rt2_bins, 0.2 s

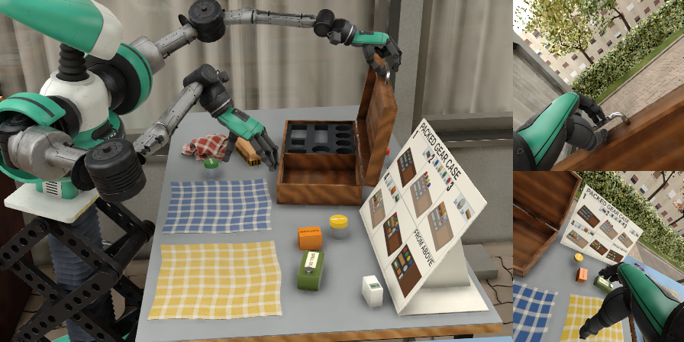R 483 7 1045, 0 0 -100, 100 0 0, 96, tips 15 -12 123, 21 106 124, 4 106 125, -13 107 122, -28 104 102. L 753 464 1135, 44 9 -89, -88 -16 -45, 18, tips 15 -31 124, 24 -64 126, 6 -63 125, -10 -40 66, -21 -39 59. Base. Camera 885 -1258 1702, -26 85 -46, 96 28 -3

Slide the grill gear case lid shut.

0 128 128 128 128 128 128 0 128 128 128 128 128 128 128 128 128 128 128 128 128 128 128 128 128 128 128 128 128 230 128 126 128 128 131 128 128 130 128 128 128 128 128 128 128 128 128 128
